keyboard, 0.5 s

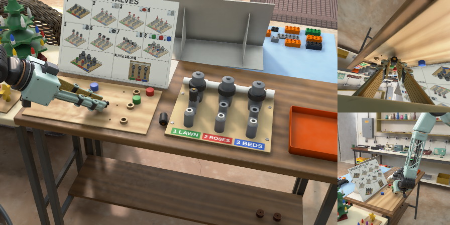R -207 815 1039, 72 61 33, -42 1 91, 24. Base. Camera 1662, 2 63 77, 100 -3 0

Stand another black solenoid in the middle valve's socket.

> d81 r44 w2 k10 e16 j1 x3
